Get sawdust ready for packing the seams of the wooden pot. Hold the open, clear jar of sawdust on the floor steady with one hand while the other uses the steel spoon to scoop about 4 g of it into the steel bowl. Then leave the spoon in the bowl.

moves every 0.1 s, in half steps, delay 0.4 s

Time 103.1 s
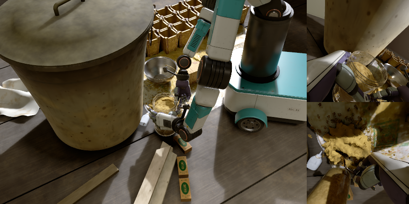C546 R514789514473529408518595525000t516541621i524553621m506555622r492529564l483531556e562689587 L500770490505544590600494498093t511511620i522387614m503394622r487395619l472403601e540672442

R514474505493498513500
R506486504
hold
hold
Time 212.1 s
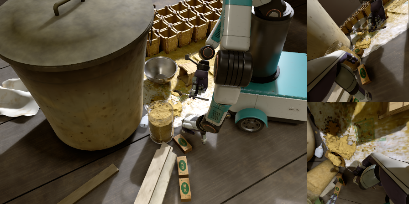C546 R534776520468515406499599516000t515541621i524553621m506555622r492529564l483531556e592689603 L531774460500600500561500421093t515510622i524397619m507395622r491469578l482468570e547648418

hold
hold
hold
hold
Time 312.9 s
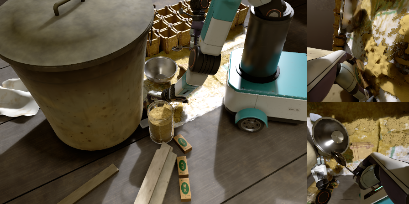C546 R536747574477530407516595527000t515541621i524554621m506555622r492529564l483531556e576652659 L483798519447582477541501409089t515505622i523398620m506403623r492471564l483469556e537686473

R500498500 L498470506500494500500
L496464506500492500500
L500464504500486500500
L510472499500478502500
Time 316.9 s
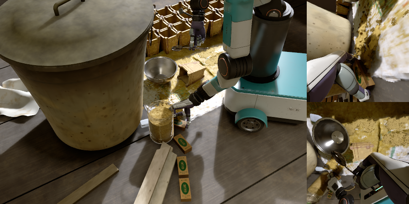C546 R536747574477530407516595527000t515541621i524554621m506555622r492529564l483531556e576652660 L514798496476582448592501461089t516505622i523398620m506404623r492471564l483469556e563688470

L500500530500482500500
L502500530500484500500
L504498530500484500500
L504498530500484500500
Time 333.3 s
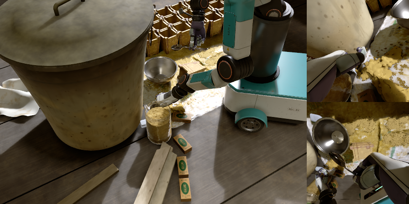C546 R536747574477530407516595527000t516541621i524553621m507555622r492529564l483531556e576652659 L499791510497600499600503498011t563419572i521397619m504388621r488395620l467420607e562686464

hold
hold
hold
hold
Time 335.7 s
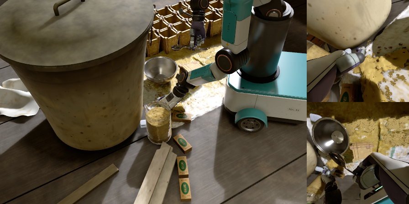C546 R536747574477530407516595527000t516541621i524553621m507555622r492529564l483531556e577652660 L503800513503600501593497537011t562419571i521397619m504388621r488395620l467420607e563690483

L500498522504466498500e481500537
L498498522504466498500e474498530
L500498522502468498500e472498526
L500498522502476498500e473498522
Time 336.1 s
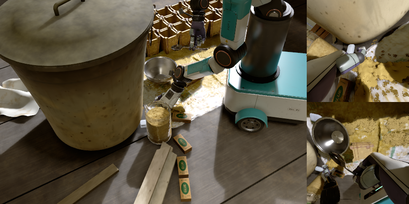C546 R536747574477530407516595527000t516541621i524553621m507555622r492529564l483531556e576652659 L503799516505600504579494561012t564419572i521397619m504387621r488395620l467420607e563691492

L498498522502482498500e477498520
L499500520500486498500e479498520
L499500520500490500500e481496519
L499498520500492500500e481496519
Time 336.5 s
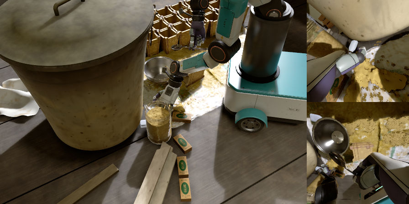C546 R536747574477530407516595527000t516541621i524553621m507555622r492529564l483531556e576652659 L503799522505600508557491581012t564419572i521397619m504387621r488395620l467420607e558691499

Rt503511495i498493497 L497496518500492500500e485496513
R500500500 L500484506502500500500e505504484
L504468498502510500500e529506456
L507460491502514498500t499500500
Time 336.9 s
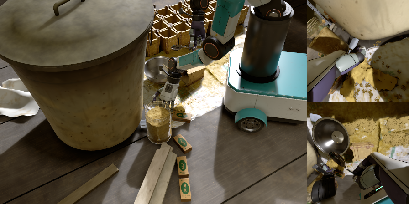C546 R536747574477530407516595527000t516541621i524553621m507555622r492529564l483531556e577652660 L502799526505599509548490587012t564419572i521397619m504387621r488395620l467420607e553690503

L509458491502516498500
L511462485498522498500
L515470483494526498500t499500500
L517480479490530497500
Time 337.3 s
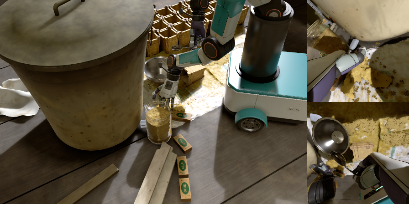C546 R536747574477530407516595527000t516542621i524554621m507555622r492529564l483531556e576652659 L503795528505599509548490587011t564419572i521397619m504388621r488395620l467420607e554690500

L516488477486532497500
L514490477486532497500
L516490477486532497500t501500500
L516490475486532497500t502500500
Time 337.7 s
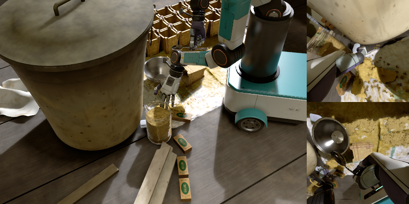C546 R536747574477530407516595527000t516542621i524554621m507555622r492529564l483531556e577652659 L505787525508599507561490579011t563419572i521397619m504388621r488395620l467420607e562691490

L516492477486532497500
L519492479486534497500
L518492477486534497500t501500501
L518490477486532497500
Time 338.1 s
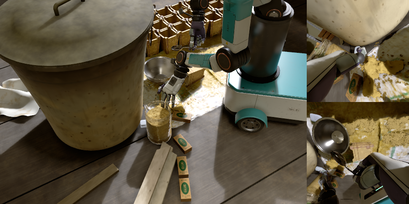C546 R535747574477530407516595527000t516542621i524554621m507555622r492529564l483531556e577652659 L509784520510599494578496562011t563419572i521397619m504388621r488395620l467420607e565690482

L517490479486532497500
L517492479488530497500
L515494481490526497500
L511496485492518497500
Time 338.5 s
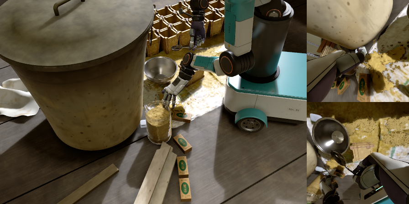C546 R535747574477530407516595527000t516542621i524554621m507555622r492529564l483531556e576652659 L513783514509598480591500540011t565419573i521397619m504388621r488395620l467420607e566689474

L505496492494512498500
hold
hold
hold
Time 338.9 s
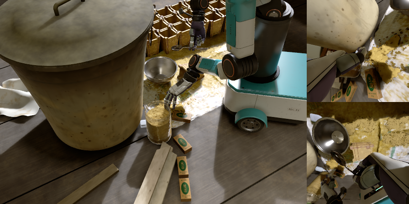C546 R536747574477530407516595527000t516542621i524554621m507555622r492529564l483531556e577652659 L516781509506595469598500519011t565419573i521397619m504388621r488395620l467420607e567687467

hold
Lt499500499
hold
hold
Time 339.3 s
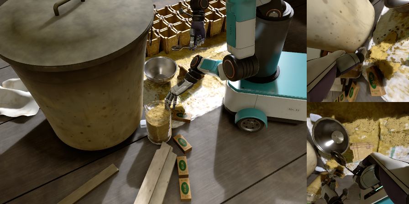C546 R536747574477530407516595527000t516542621i524554621m507555622r492529564l483531556e577652659 L517780508505594466599500513011t565419573i521397619m504388621r488395620l467420607e567686466

L502500500t499500500
L500500502t499500500
hold
hold
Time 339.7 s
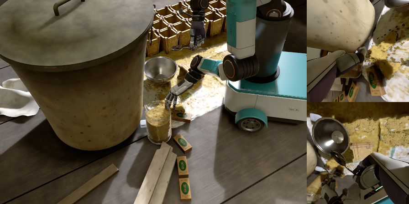C546 R536747574477530407516595527000t516542621i524554621m507555622r492529564l483531556e576652659 L517780508505594466599500514011t565419573i521397619m504388621r488395620l467420607e567686465

Rt501510496i497491497m499497499 Lt499500499
hold
L502498498t501500500
Lt502500501
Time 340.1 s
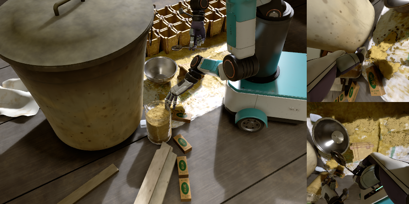C546 R536747574477530407516595527000t516542621i524554621m507555622r492529564l483531556e576652659 L517780508505594466599500513011t564419572i521397619m504388621r488395620l467420607e567686466

hold
hold
hold
hold
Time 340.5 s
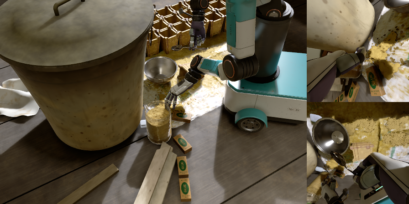C546 R535747574477530408516595527000t515542621i523554621m506556622r492529564l483531556e576652660 L517780508505594466599500513011t562419572i521397619m504388621r488395620l467420607e567686466

hold
hold
hold
L500500500
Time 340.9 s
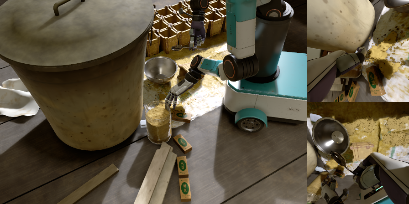C546 R536747574477530407516595527000t515542621i523554621m506556622r492529564l483531556e577652659 L517780508505594466599500513011t565419573i521397619m504388621r488395620l467420607e567686466

hold
hold
hold
hold
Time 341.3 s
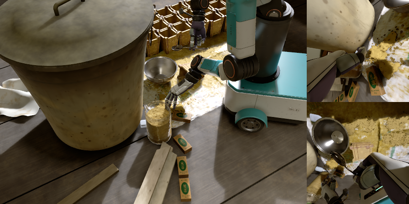C546 R536747574477530408516595527000t515542621i523554621m506556622r492529564l483531556e577652659 L517780508505594466599500513011t565419573i521397619m504388621r488395620l467420607e567686466

hold
hold
Lt499500500
L500498500
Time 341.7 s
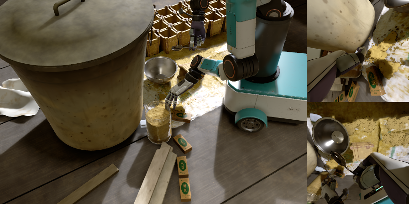C546 R536747574477530407516595527000t515542621i523554621m506556622r492529564l483531556e577652659 L517780508505594466599500514011t565419573i521397619m504388621r488395620l467420607e567686466

hold
hold
Lt499500500
L500500500t499500499
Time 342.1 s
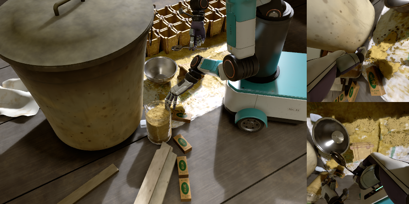C546 R535747574477530407516595527000t515542621i523554621m506556622r492529564l483531556e576652659 L517780508505594466599500514011t564419573i521397619m504388621r488395620l467420607e567686466

hold
hold
Lt501500501
Lt502500501
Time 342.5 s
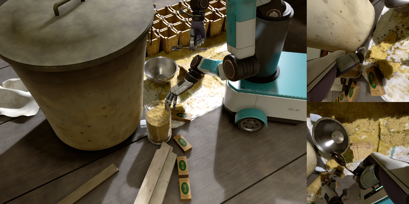C546 R535747574477530407516595527000t515542621i523554621m506556622r492529564l483531556e577652659 L517780508505594466599500514011t563419573i521397619m504388621r488395620l467420607e567686466

hold
hold
hold
hold
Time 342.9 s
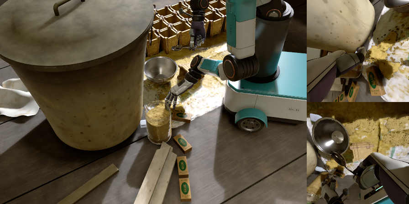C546 R536747574477530407516595527000t515542621i523554621m506556622r492529564l483531556e577652659 L517780508505594466599500513011t563419572i521397619m504388621r488395620l467420607e567686466

hold
hold
hold
hold
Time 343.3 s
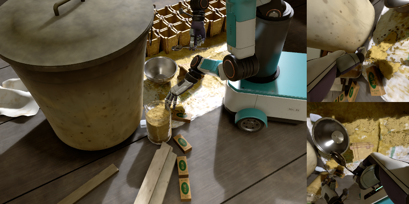C546 R536747574477530407516595527000t515542621i523554621m506556622r492529564l483531556e577652659 L517780508505594466599500513011t565419573i521397619m504388621r488395620l467420607e567686466

hold
hold
Rt501510495i499492497m500496498
hold
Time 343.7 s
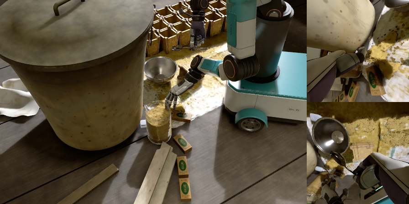C546 R536747574477530407516595527000t515542621i523554621m506556622r492529564l483531556e576652659 L517780508505594466599500514011t565419573i521397619m504388621r488395620l467420607e567686466

hold
Lt499500500
hold
hold
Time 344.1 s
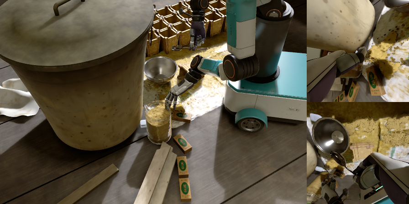C546 R536747574477530407516595527000t515541621i524554621m506555622r492529564l483531556e576652659 L517780508505594466599500514011t565419573i521397619m504388621r488395620l467420607e567686466

hold
Lt499500500
hold
Lt499500499
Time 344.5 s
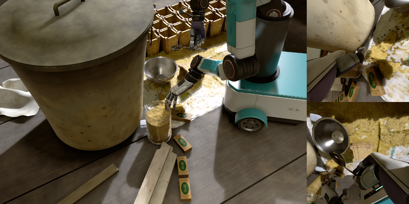C546 R536747574477530407516595527000t515541620i524553621m506555622r492529564l483531556e576652659 L517780508505594466599500514011t564419573i521397619m504388621r488395620l467420607e567686466

Lt499500499
hold
L500498500t501500501
Lt502500501
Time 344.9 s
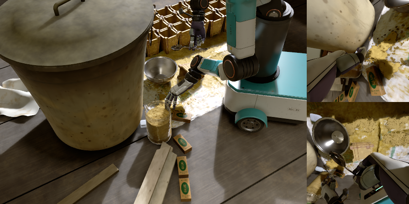C546 R536747574477530407516595527000t515541620i524553621m506555622r492529564l483531556e576652659 L517780508505594466599500514011t563419573i521397619m504388621r488395620l467420607e567686466

hold
hold
Lt501500500
hold
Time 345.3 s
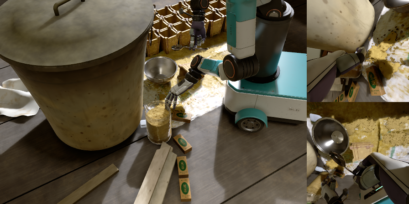C546 R536747574477530408516595527000t515541620i524553621m506555622r492529564l483531556e577652659 L517780508505594466599500513011t562419572i521397619m504388621r488395620l467420607e567686466

L498502500502496500500
R500500500 L494504502506492500500
L488506507510486501500
L483508509512478501500
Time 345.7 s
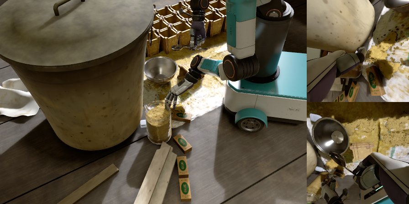C546 R536747574477530407516595527000t515541620i524553621m506555622r492529564l483531556e577652659 L517780508505594466599500513011t564419573i521397619m504388621r488395620l467420607e567686466

R500498500 L479510510514474501500
L479512510516472501500
L479514510518470503500
L479512512518470503500t499500500
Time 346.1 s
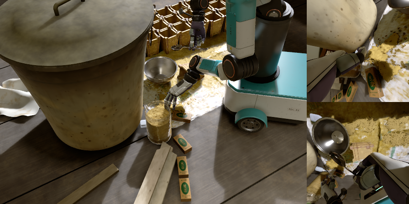C546 R536747574477530407516595527000t515541620i524553621m506555622r492529564l483531556e577652659 L516781509506595470598499520011t565419573i521397619m504388621r488395620l467420607e567687467

L479512512518472501500
L479512512518472501500
L479514510516472501500e487504517
L479512510516472503500e485504517
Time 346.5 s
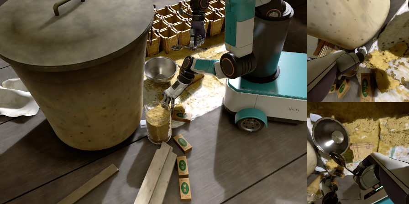C546 R536747574477530407516595527000t515541620i524553621m506555622r492529564l483531556e577652659 L511784511511598484592497540011t565419573i521397619m504388621r488395620l467420607e566688472

L482516507514476501500t499500500
L486522505510482501500
L488528501504488502500
L492528499502492500500t499500499
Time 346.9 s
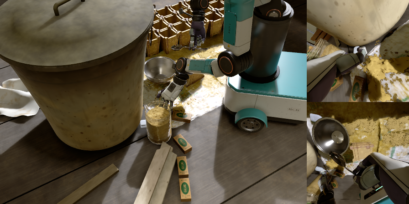C546 R536747574477530407516595527000t515541620i524553621m506555622r492529564l483531556e577652659 L507787514512599500581490558011t564419573i521397619m504388621r488395620l467420607e564689476

L492528497500494500500
L492524499500496500500
Rt502510496i497492497 L496518504500496500500t501500501
L501508514500492500500t502500501
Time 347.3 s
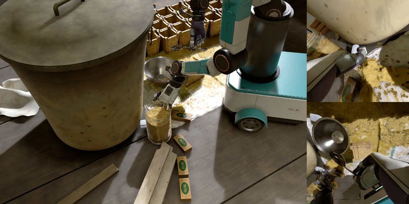C546 R536747574477530407516595527000t515541620i524553621m506555622r492529564l483531556e577652659 L503792516510599509572486568011t563419573i521397619m504388621r488395620l467420607e561690481

L506500524500490500500
L506498526500490500500
L502500526500490500500
L498500524500488500500
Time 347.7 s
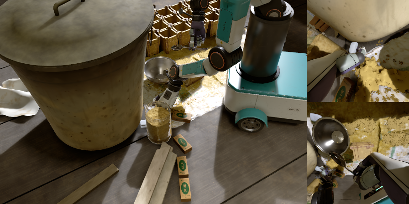C546 R536747574477530407516595527000t515541620i524553621m506555622r492529564l483531556e576652659 L502798515510599510569486571011t563419572i521397619m504388621r488395620l467420607e557691486

L500500522500486500500
L499500516500488500500
L501492510
L504480500500506500500
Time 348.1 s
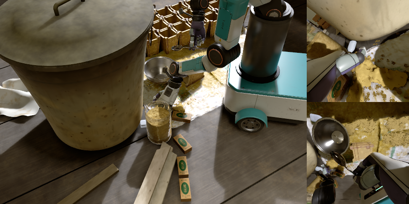C546 R536747574477530407516595527000t515541620i523554621m506555622r492529564l483531556e577652659 L503798521509599511563486576012t564419573i521397619m504387621r488395620l467420607e556691492

L505470492500516500500
L505464490502520500500
L507460487500520500500e526498444
L509460485498522500500
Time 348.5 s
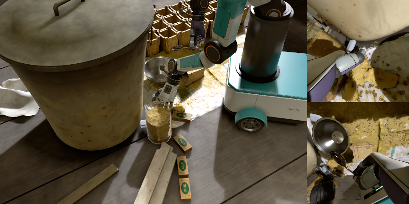C546 R536747574477530407516595527000t515541620i523554621m506555622r492529564l483531556e577652659 L502797525508599511557486581011t564419573i521397619m504388621r488395620l467420607e555691497

L511468487496524498500
L513480485490526499500
L515488483484528499500
L515492483482528497500t499500500
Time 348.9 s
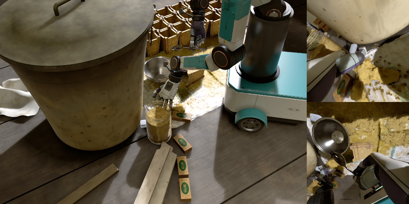C546 R536747574477530407516595527000t515541620i523554621m506555622r492529564l483531556e577652659 L504790523509599510567486573011t564419573i521397619m504388621r488395620l467420607e562691487

L515494485480528497500
L515494483480528499500
L515496483482528497500
R500500500 L517496483482528497500t499500499
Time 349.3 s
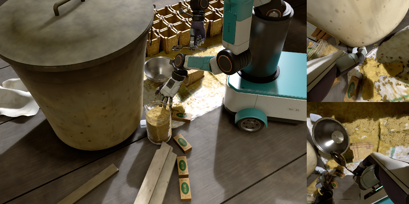C546 R536747574477530407516595527000t515541620i523554621m506555622r492529564l483531556e576652659 L506785519511599500580491559011t564419573i521397619m504388621r488395620l467420607e564690479

R500500500 L515496481480528499500
L515496481480528499500t499500499e495496480
R498498500 L517494485482528497500
L517494483482528497500t501500501
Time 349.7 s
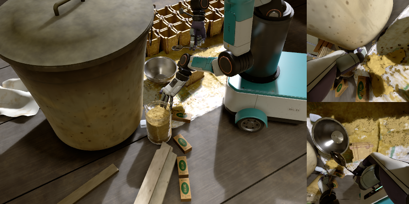C546 R536747574477530408516595527000t515541620i523554621m506555622r492529564l483531556e577652659 L510784515511598483591497541011t564419573i521397619m504388621r488395620l467420607e565689475

L517496485482526497500t502500501
L515496485484524499500
L511496489488518499500
L508498493492512499500
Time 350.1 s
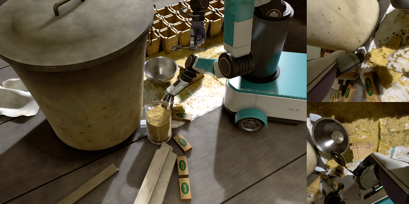C546 R536747574477530407516595527000t515541620i523554621m506555622r492529564l483531556e577652659 L513783511507595468597500523011t562419572i521397619m504388621r488395620l467420607e565688471

L504500496
L502500498498502500500
hold
hold
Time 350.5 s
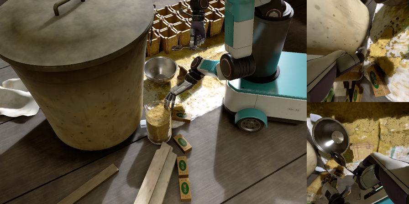C546 R536747574477530407516595527000t515541620i523554621m506555622r492529564l483531556e577652660 L516782507501589455600500503011t564419572i521397619m504388621r488395620l467420607e565687468

hold
hold
hold
hold
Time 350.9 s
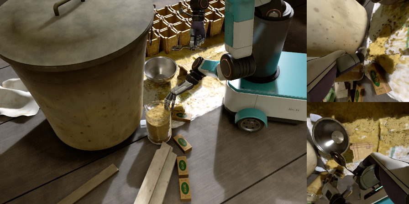C546 R536747574477530407516595527000t515541620i523554621m506555622r492529564l483531556e577652660 L517782506500588453600500500011t564419572i521397619m504388621r488395620l467420607e565687468

hold
Lt501501502
Lt508514513i501500500m500501500r500505501l500501500
Lt505539533i502499500m501503501r500529501l502513501
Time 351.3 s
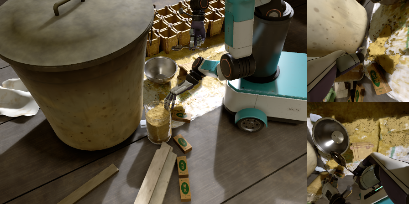C546 R536747574477530407516595527000t515541620i523554621m506555622r492529564l483531556e577652660 L517782506500588453600500500011t564419572i521397619m504388621r488395620l467420607e565687468

Lt482564544m502505501r501560484l507533493
Lt448567536i502499500m502506501r503562461l512542475
Lt450552517r507540459l509530468
Lt468530502r503513474l510514475
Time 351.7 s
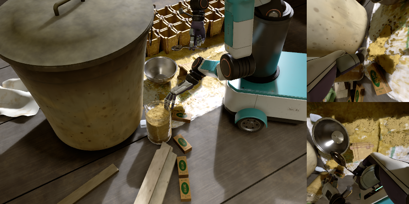C546 R535747574477530407516595527000t515541620i523554621m506555622r492529564l483531556e577652659 L517782506500588453600500500012t565420574i521397619m504388621r488396620l467420607e565687468

Lt487514498r500503490l505503485
Lt494505498r500501497l501502496
Lt497502499r500501498l501500497
Lt498501499l502500498
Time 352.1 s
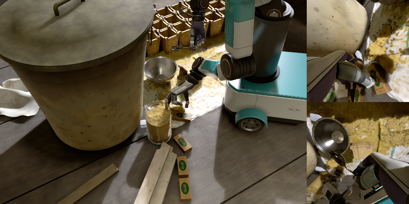C546 R536747574477530407516595527000t515541620i523554621m506555622r492529564l483531556e577652659 L517782506500588453600500500080t538490624i523397619m506394622r491462596l474461592e565687467

Ll501500498
Ll501500499
hold
hold
